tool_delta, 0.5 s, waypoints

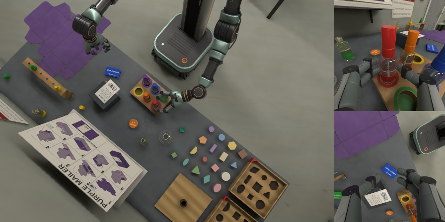R -332 1121 499, 0 100 1, 89 0 45, 34, tips 0 -26 145, 12 25 146, -12 25 147. L -49 1225 245, -93 32 -19, -19 3 98, 31, tips 0 22 143, 12 -26 147, -12 -26 147. Base. Camera 1303, 0 99 17, 100 0 0

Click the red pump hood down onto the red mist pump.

R500500500500500500499t500500500i500500500m500500500 L487500504500500500485t500473488i500526490m500526490 B500500500
